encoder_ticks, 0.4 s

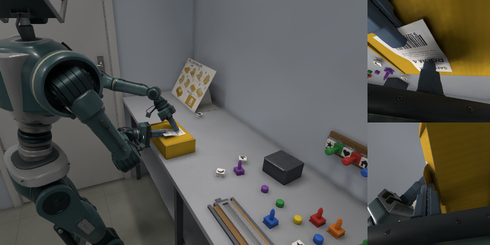R joints 24 7 -74 77 -58 -83 10, 499 -44 849, 95 -30 -13, -12 4 -99, 0. L joints 61 9 -81 59 75 -47 -7, 574 -58 851, 24 -50 -83, 80 59 -12, 0. Torso joints 458. Base. Camera -187 -926 1456, 61 65 -44, 73 -68 0
2319,2123,1212,2923,1382,1103,2165,0,2747,2153,1130,2719,2896,1513,1969,0,458,0,0,2048

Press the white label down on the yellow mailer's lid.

2318,2126,1212,2932,1383,1100,2159,9,2742,2145,1128,2704,2897,1516,1961,0,457,0,0,2048
